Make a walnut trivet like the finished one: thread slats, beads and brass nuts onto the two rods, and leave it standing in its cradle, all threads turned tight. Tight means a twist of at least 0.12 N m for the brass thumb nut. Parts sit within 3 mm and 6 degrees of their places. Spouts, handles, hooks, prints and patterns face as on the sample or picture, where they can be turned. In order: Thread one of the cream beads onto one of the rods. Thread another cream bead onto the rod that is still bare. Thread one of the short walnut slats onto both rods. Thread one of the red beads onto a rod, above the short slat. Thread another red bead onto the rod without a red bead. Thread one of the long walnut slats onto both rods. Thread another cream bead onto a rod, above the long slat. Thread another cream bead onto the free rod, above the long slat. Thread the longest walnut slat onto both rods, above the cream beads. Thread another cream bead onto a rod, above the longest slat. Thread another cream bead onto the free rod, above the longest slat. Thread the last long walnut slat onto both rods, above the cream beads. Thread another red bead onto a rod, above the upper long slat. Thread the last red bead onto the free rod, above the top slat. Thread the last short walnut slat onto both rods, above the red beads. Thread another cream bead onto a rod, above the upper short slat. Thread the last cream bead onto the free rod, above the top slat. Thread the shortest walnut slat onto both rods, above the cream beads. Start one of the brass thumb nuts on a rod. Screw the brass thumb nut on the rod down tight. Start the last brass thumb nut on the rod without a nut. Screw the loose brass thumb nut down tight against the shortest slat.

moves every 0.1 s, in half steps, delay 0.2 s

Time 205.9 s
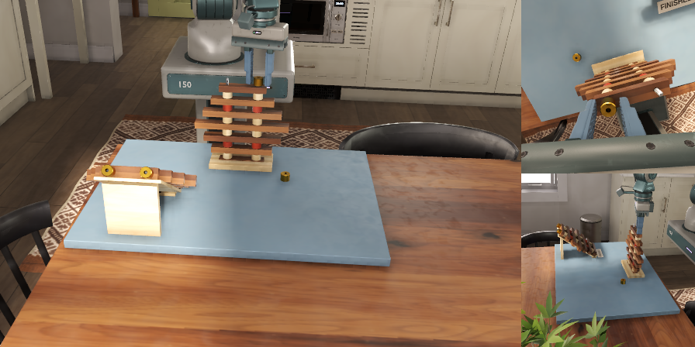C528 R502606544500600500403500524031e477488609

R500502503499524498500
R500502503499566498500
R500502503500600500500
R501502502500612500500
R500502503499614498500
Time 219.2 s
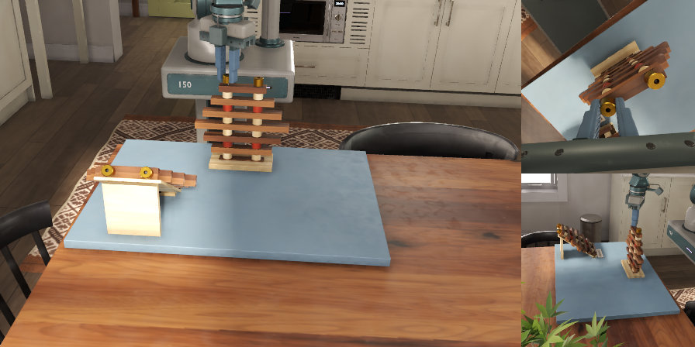C528 R485605545500600500581500442020e474486614

R501504502499618498500
R501504502499616498500
R501504502499616498500
R503504503499618498500
R503504503499610498500
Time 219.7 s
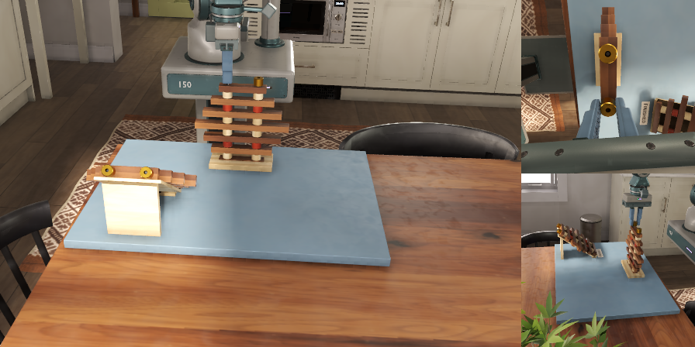C528 R485605545500600499494499400020e476486614

R501504504499572498500
R501504502500530500500
hold
hold
R501504504
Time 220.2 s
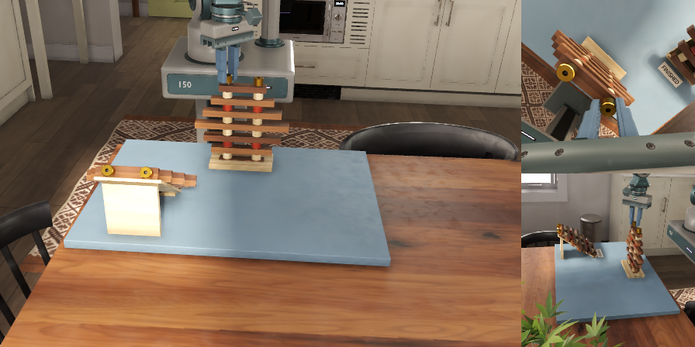C528 R485605545500600499430499429020e477486614

R501504504499502498511
hold
R503504503500500500500
R501500502
R500500503500494500500
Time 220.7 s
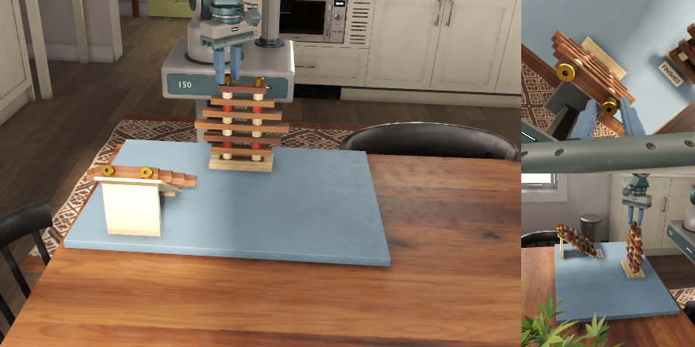C528 R485605545500600499429500429031e477486614

R500500503500460500500
R500500503500418500500
R500500503498392501500
R500500503498386501500
R500502503500384500500
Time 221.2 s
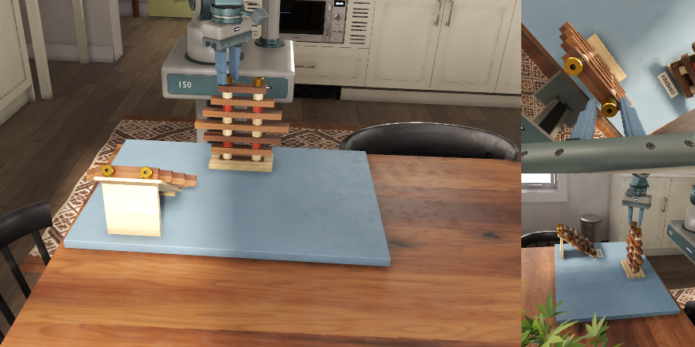C528 R485605545500600500451500413031e477486614

R500502503500384500500
R500502503500384500500
R500500503500384500500
R500500503500386500500
R500502503498386501500
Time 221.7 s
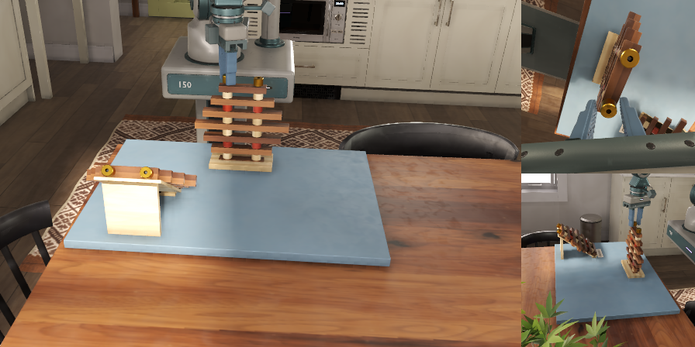C528 R485605545500600499548499412031e475486614

R500500503498384501500
R500500503498384501500
R500500500501384502500
R500502503501386502500
R501502502500386500500
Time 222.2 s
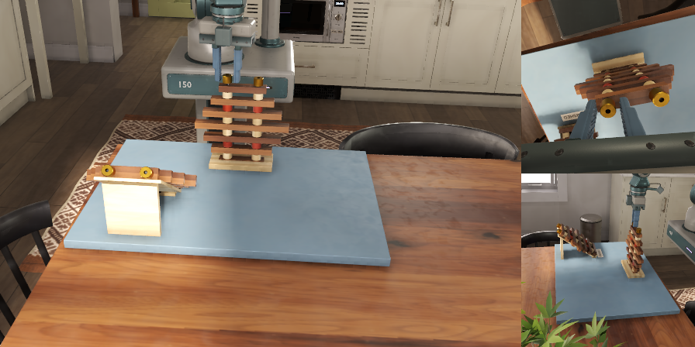C528 R485605545500600499600499493031e473486614

R500502503500384500500
R500500503498384501500
R500500503498384501500
R500500503500384500500
R500502503501384502500
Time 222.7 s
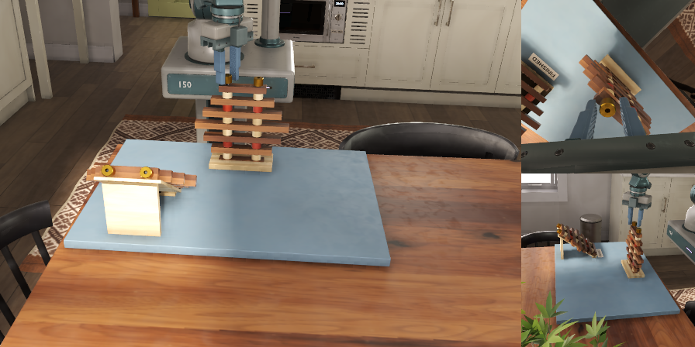C528 R485605545500600499559500581031e472486613

R500502503501386502500
R500500503498386501500
R500500503500384500500
R500502503500384500500
R500502503500384500500
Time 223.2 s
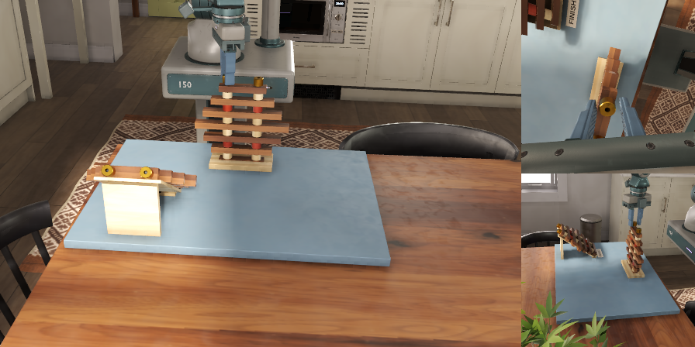C528 R485605545500600499463501593031e470486613

R500500503500390500500
R500500503500426500500
R501500502500468500500
hold
R500500503500500500469
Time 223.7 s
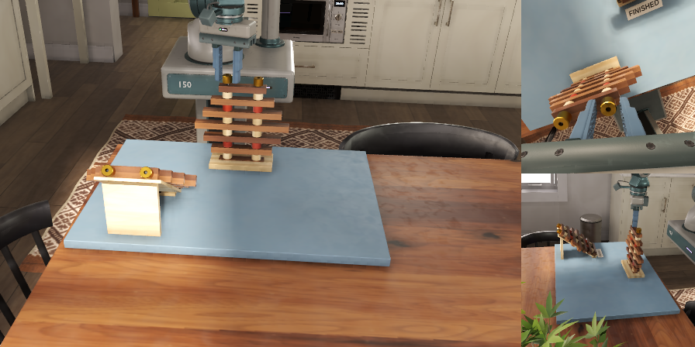C528 R485605545500600499404501528031e467486612

hold
R500502503
hold
R501502504500504500500
R501502504500540500500
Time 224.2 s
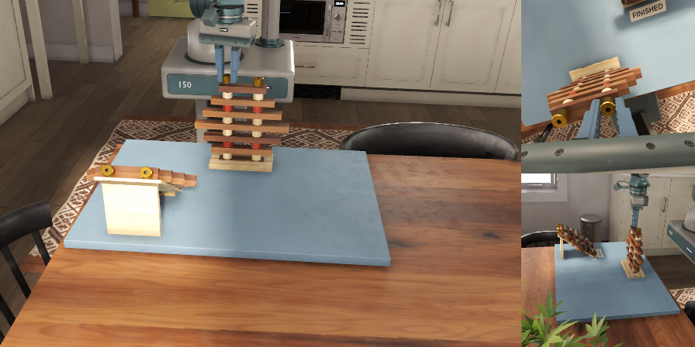C528 R485605545500600500403501525019e467486612

R501502504500582500500
R500502503500608500500
R500502503499614498500
R500502503499616498500
R500502503500616500500
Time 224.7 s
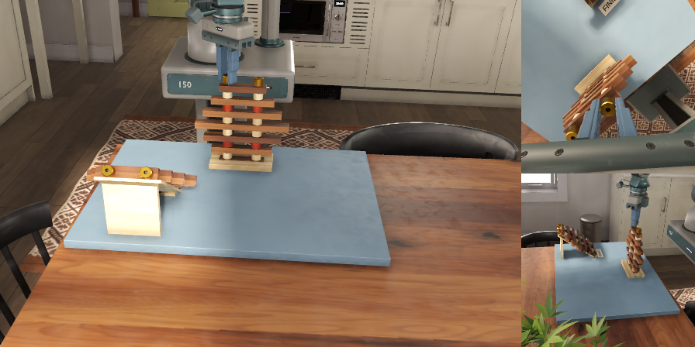C528 R485605545500600500432501573019e469486613

R501502502500616500500
R501502502500616500500
R500502503499616498500
R500502503499616498500
R500502503500614500500
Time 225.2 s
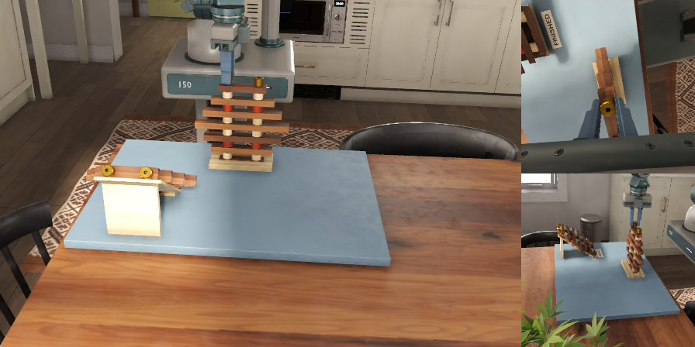C528 R485605545500600499526501597019e471486613

R500502503500614500500
R500502503500616500500
R500502503499616498500
R501502502499616498500
R501502502500616497500
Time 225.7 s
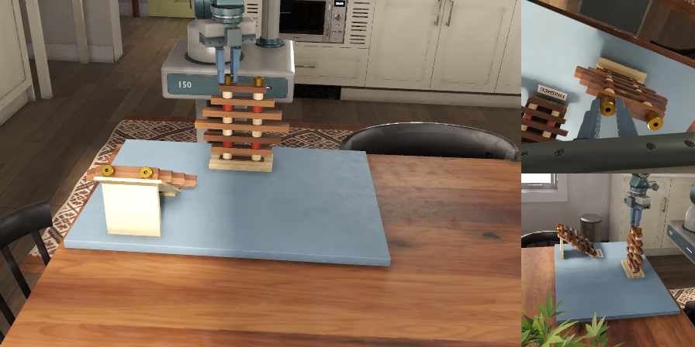C528 R485605545500600499596500529019e473486614

R501502502502616499500
R501502502500614500500
R503502503500614500500
R501502504499616498500
R500502503499616498500
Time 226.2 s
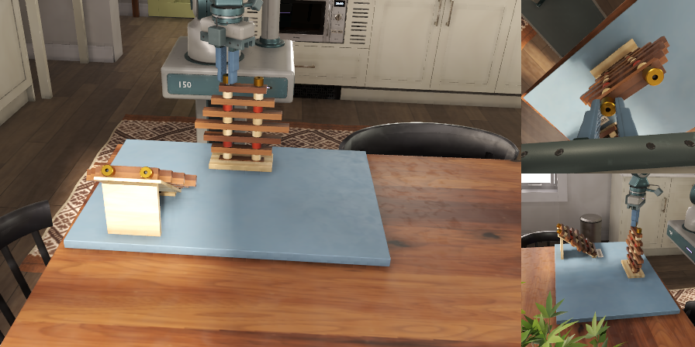C528 R485605545500600500576500435019e474486613

R501502502499616498500
R501502502500616500500
R501502502500616500500
R503502503499616498500
R503502503499610498500
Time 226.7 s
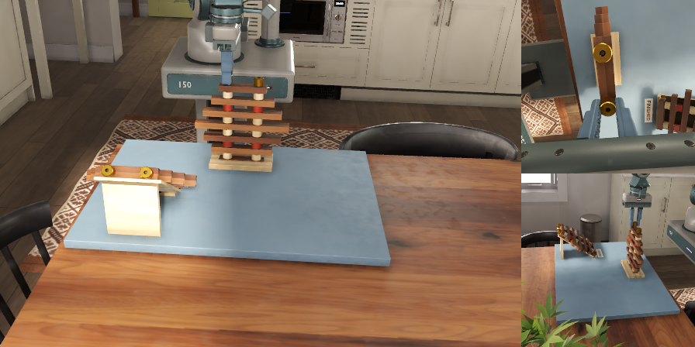C528 R485605545500600499485499401019e476486614

R503502503499574498500
R501502502500532500500
hold
hold
hold
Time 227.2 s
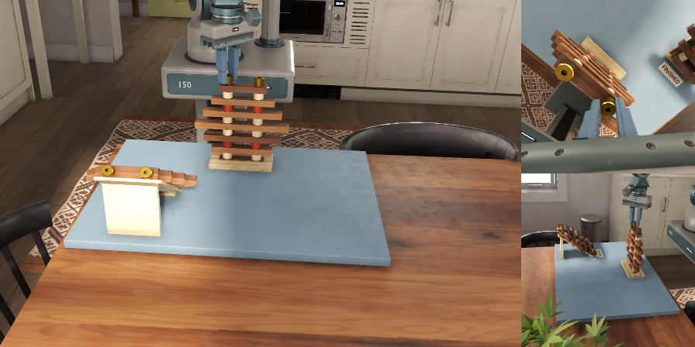C528 R485605545500600499430499429019e478486614

R500502503500500500512
hold
hold
hold
R500500503499480498500
R500502503500438500500
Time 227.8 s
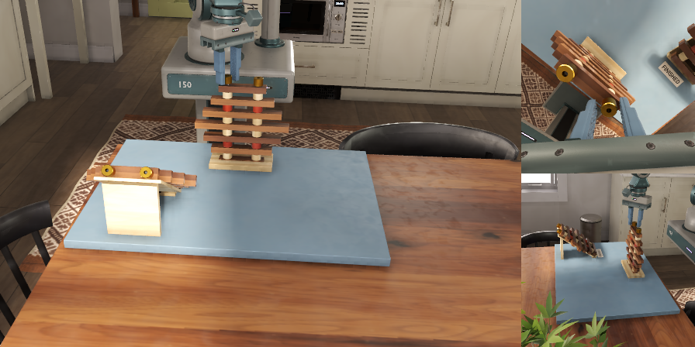C528 R485605545500600499430500429031e478486614

R500502503500402500500
R501500502500386500500
R501500502498384501500
R500500503498384501500
R501502504500386500500
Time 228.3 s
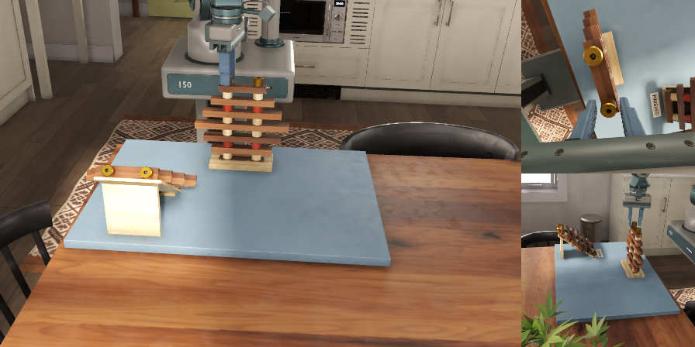C528 R485605545500600500489500401031e476486614

R500500503500386500500
R500500503500384500500
R500500503498384501500
R500502503498384501500
R500502503501386502500
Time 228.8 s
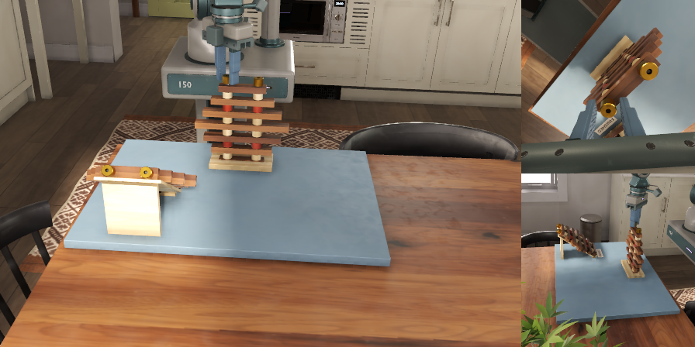C528 R485605545501600499578499438031e475486614

R500500503501386502500
R501500502500384500500
R500500503500384500500
R500502503498384501500
R500502503498384501500
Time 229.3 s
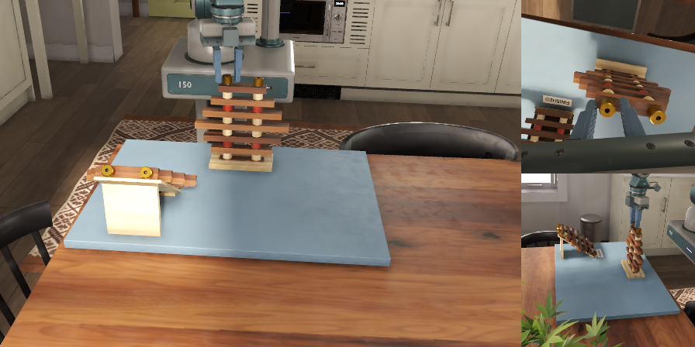C528 R485605545501600499594500533031e473486613

R500502503500384500500
R500500503501386502500
R501500502500386500500
R500500503500386500500
R500502503498384501500
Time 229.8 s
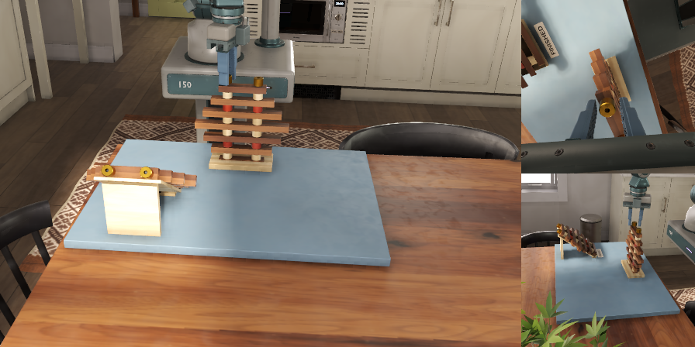C528 R485605545500600500523500597031e471486613

R500502503498384501500
R500500503500384500500
R500500503501386502500
R498500501501386502500
R500502503500404500500
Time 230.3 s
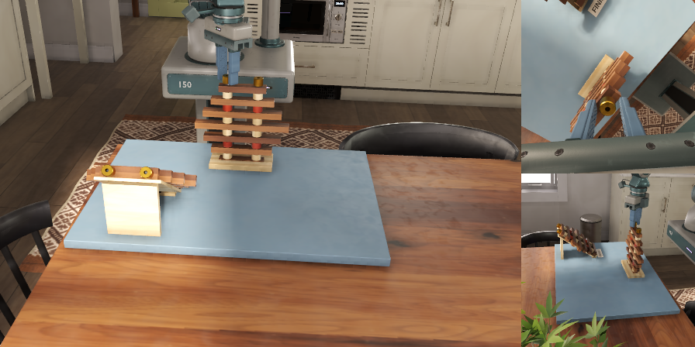C528 R485605545500600499430501571031e469486613

R500502503500446500500
hold
hold
R500500503499500498469
hold
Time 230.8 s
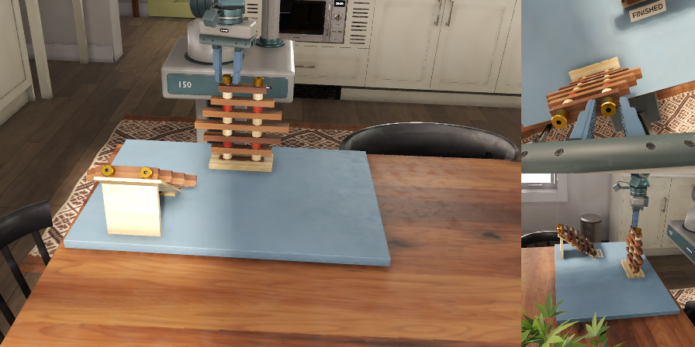C528 R485606545500600500403500525031e468487612

hold
hold
R501500502500522500500
R500500503500564500500
R500500503500598500500
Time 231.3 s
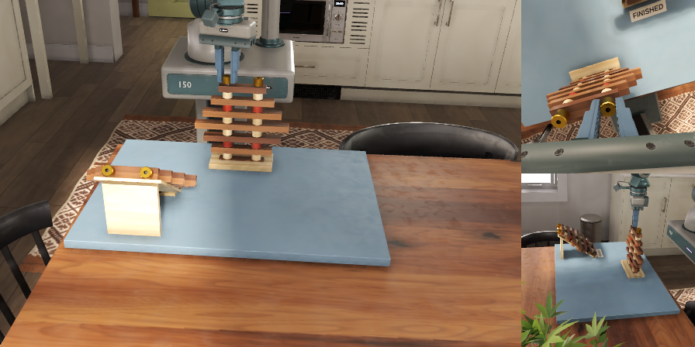C528 R485605545500600499403501526019e468486612

R501500504499612498500
R500500503499614498500
R500500503500616500500
R500502503500616500500
R500502503499616498500
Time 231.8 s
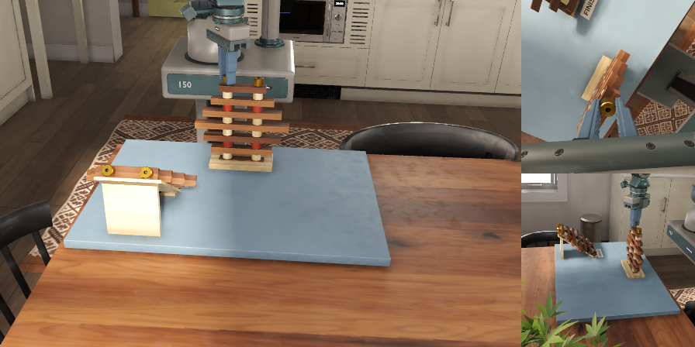C528 R485606545500600499457501590019e469486613

R500500503499616498500
R500500503500616500500
R501502502500614500500
R500500503499614498500
R500500503499616498500
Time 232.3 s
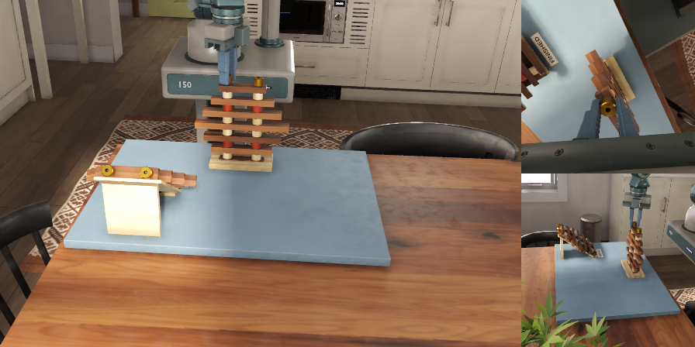C528 R485606545500600499554501584019e472486613

R500502503499616498500
R500502503500616497500
R501502502500616497500
R501502502500616500500
R501500502500614500500
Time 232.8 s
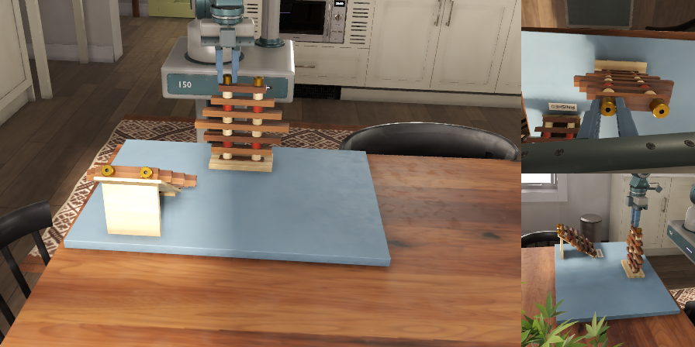C528 R485606545500600499600500499019e473486613

R501502504499614498500
R500502503499616498500
R501502502499616498500
R501502502502616499500
R503502503500616500500
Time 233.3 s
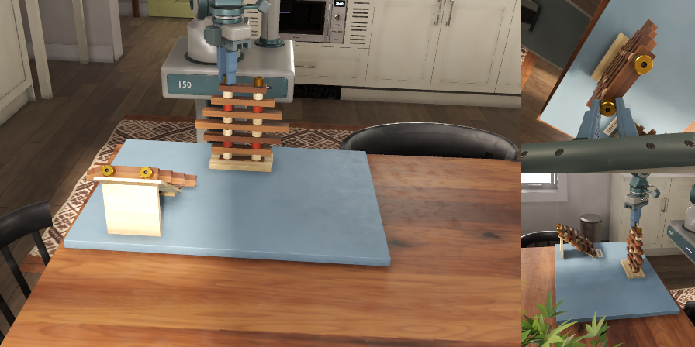C528 R485606545500600499553499415019e475486614

R503502503499616498500
R503502503499614498500
R501502502499614498500
R501502502500596500500
R501502504500554500500
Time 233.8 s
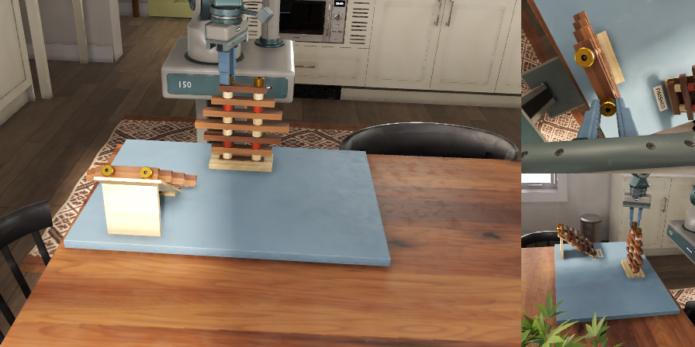C528 R485606545500600499457499410019e477486614

hold
hold
R501502502
R501502502500500500512
hold
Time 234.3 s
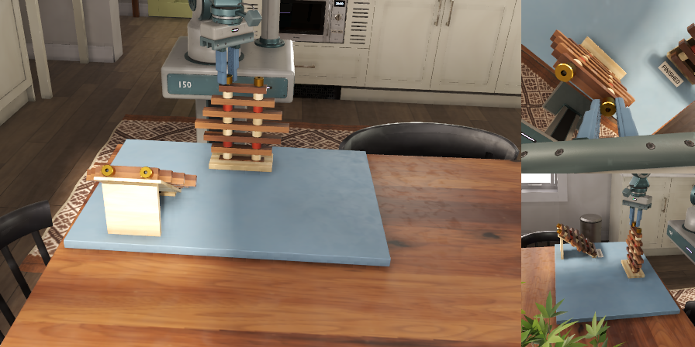C528 R485606545500600499429499429019e478486614

hold
R500500503
R500500503500496500500
R500500503500460500500
R500500503500416500500
R500500503500390500500
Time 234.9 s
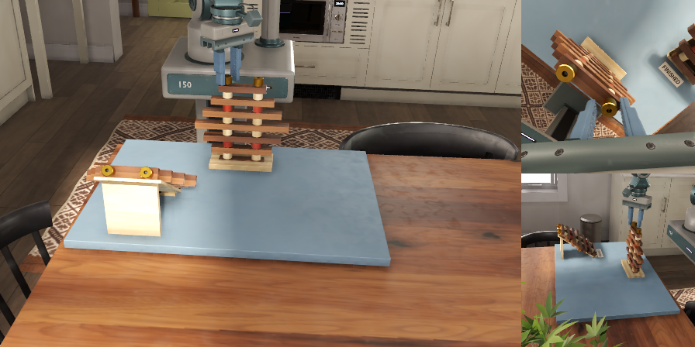C528 R485606545500600499430499429031e478486614

R500500503500386500500
R500500503500386500500
R500500503498384501500
R501502502498384501500
R501502502500384500500
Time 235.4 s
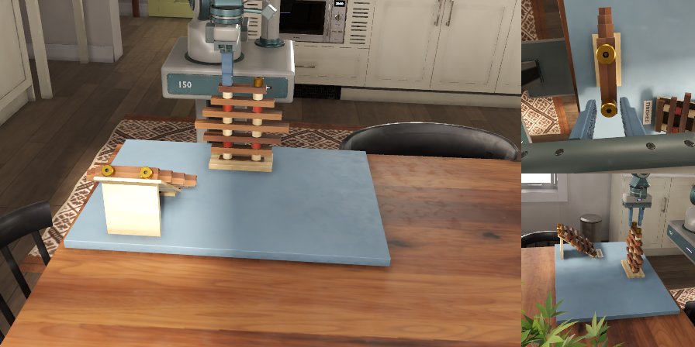C528 R485606545500600500509500400031e476486614

R500502503500386500500
R500500503500386500500
R500500503498384501500
R500500503500384503500
R500502503501384502500
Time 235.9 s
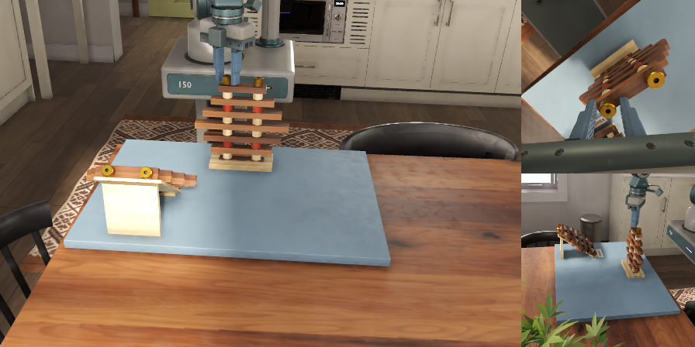C528 R485606545501600499589499454031e474486614

R500500503500384500500
R500502503500386500500
R500500503498386501500
R500502503500384500500
R501500502500384500500
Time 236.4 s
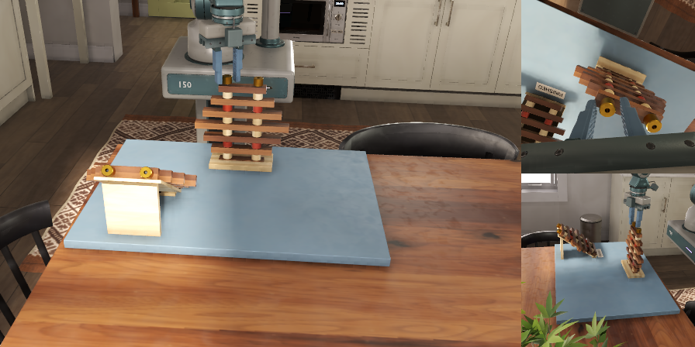C528 R485606545500600499586500551031e473486613

R500502503500384500500
R500500503498384501500
R500502503498384501500
R500500503500386503500
R500500503501386502500
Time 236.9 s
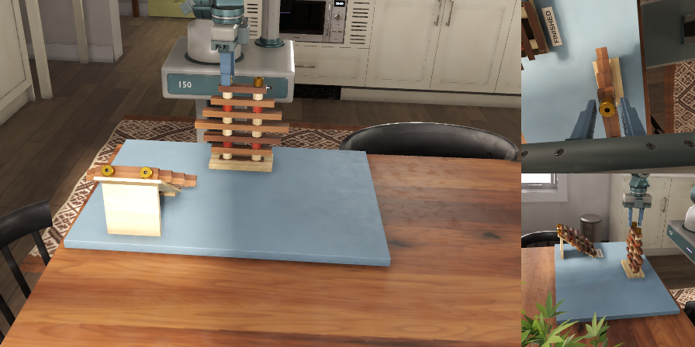C528 R485606545501600499502501600031e471486613

R501500502500384500500
R500502503500384500500
R500502503500390500500
R500502503500426500500
R500500503500468500500
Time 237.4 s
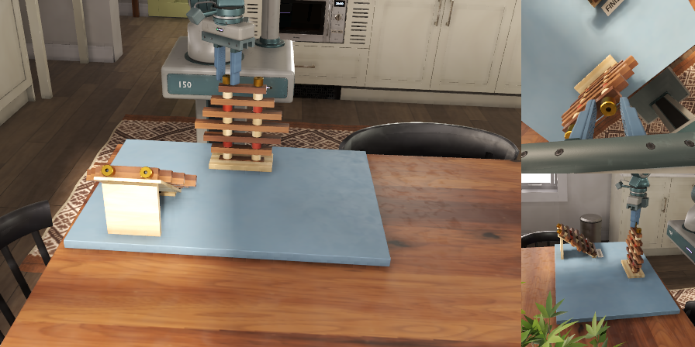C528 R485606545500600499417501555031e469486612

hold
R500500503500500500469
hold
hold
hold
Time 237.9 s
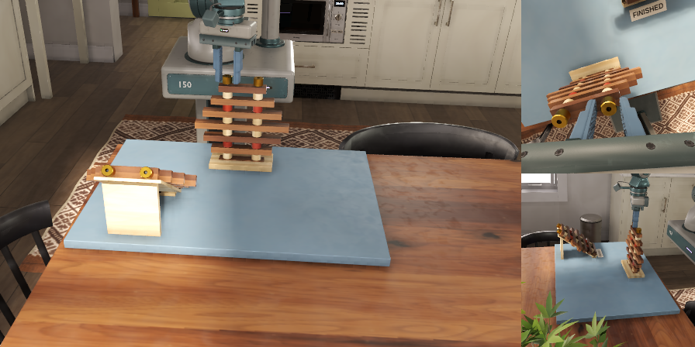C528 R485605545500600499403500525020e468486612

R500500503500504500500
R500502503500540500500
R500502503500584500500
R500502503500610500500
R500502503500614500500
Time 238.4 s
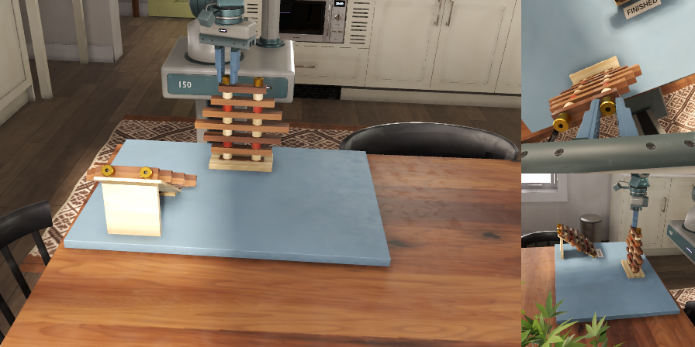C528 R485606545500600500409501542020e468487612

R500502503499614498500
R500502503499616498500
R500502503500616500500
R500502503500616500500
R500502503500614500500
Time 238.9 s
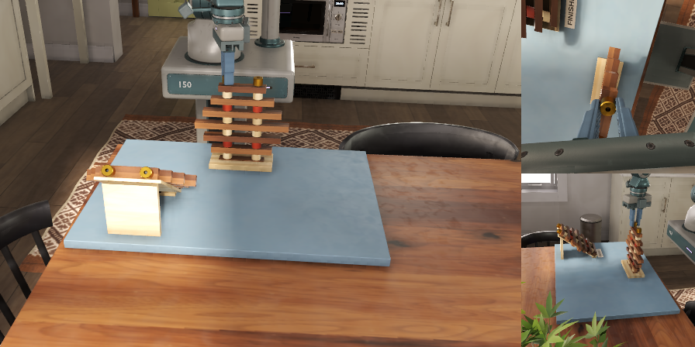C528 R485606545500600499486501599020e470486613

R500502503499616498500
R500502503499616498500
R500502503499616498500
R500502503500614497500
R500502503502616499500
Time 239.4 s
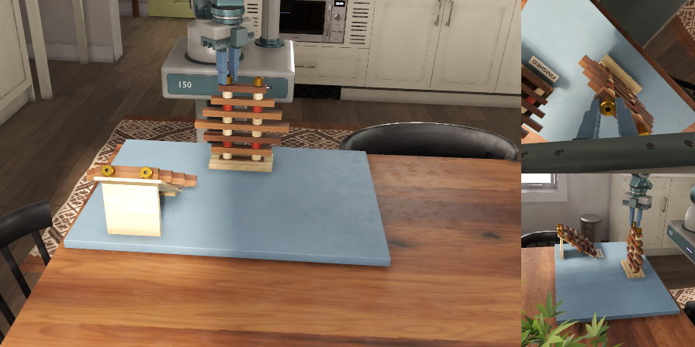C528 R485606545500600499576501565020e472486613

R501502502502616499500
R501502502500616500500
R500502503499614498500
R501502504499614498500
R503502503499616498500
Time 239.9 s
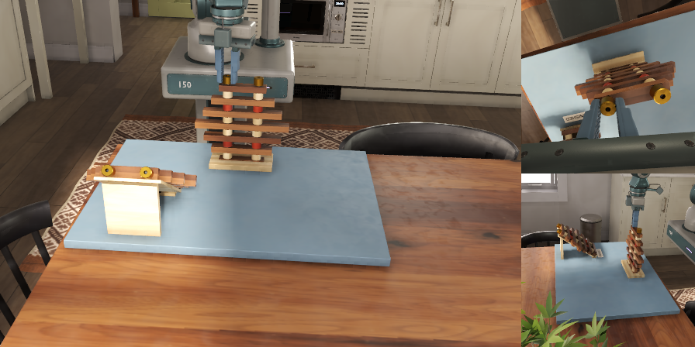C528 R485606545500600499595500470020e474486613

R501502502500616500500
R501502502502616499500
R501502502500616497500
R503502503499616498500
R503502503500614500500
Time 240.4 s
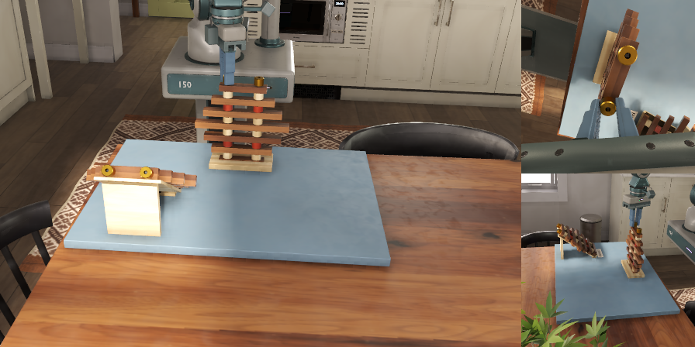C528 R485606545500600500525500403020e476486614

R503502503500614500500
R501502502499610498500
R501502502499576498500
R501502502
R501502502500506500500
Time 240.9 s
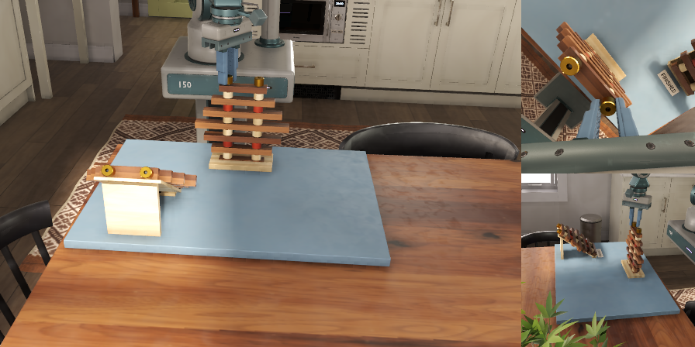C528 R485606545500600499435499424020e478486614

hold
hold
R503502503499500498511
hold
hold
hold
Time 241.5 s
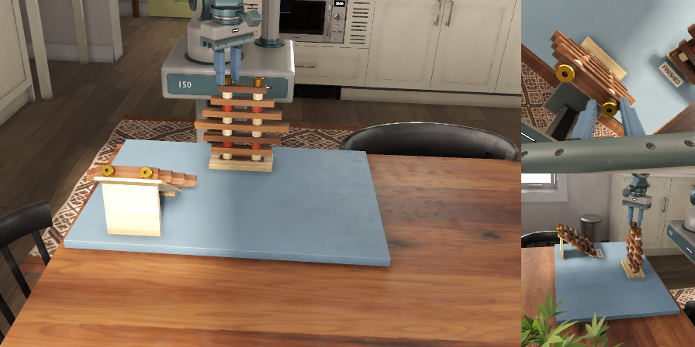C528 R485606545500600499430500429031e478486614

R500500503500480500500
R500500503500440500500
R500500503500406500500
R498502501498392501500
R500502503498388501500
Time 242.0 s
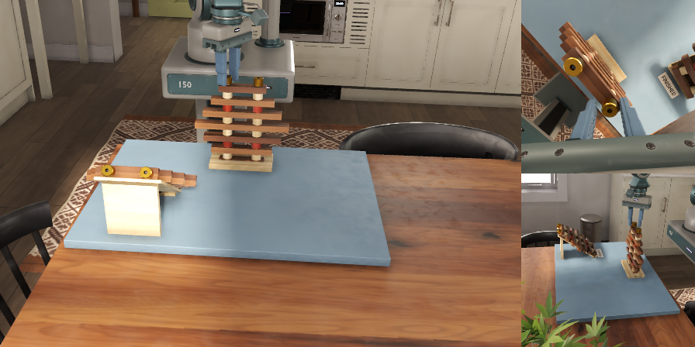C528 R485606545501600499451500413031e478486614

R500500503498388501500
R500500503501388502500
R500500503501388502500
R500502503500388500500
R500500503500388500500
